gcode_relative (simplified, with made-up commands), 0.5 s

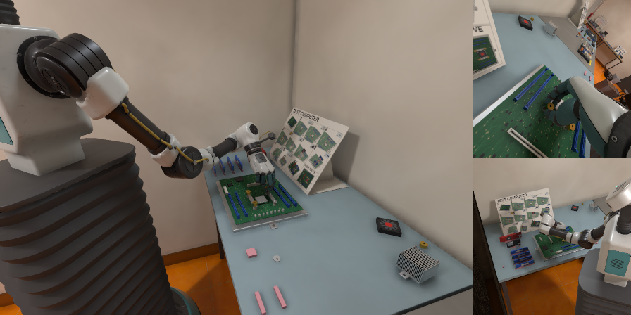R 418 -448 56, -2 -3 -100, -63 -78 4, 9, tips 14 34 124, 25 57 126, 6 58 125, -10 43 56, -22 42 51. Base. Camera -276 -680 510, 81 42 -41, 43 -90 -6

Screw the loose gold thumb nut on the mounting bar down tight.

G91 G1 X-1.7 Y-0.1 Z0.4 A0.3 B-0.2 C48.7 S21.1
M100 (thumb) 0.1 -6.3 0.3
M100 (index) -0.8 9.2 0.3
M100 (middle) 1.0 8.6 0.6
M100 (ring) 0.2 -3.6 5.6
M100 (little) -0.7 -0.2 3.3
